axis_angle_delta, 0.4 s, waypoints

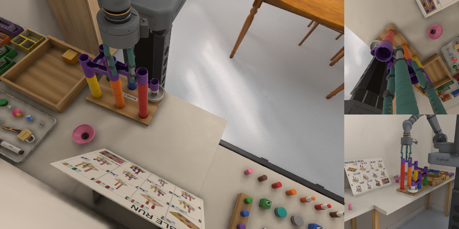R 369 147 271, 0 1 -100, 100 -2 0, 56. Base. Camera 747 394 791, -49 -9 -87, -36 93 11

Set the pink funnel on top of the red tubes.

position: 1.0 -0.3 6.4
base: 0.0 0.0 0.0
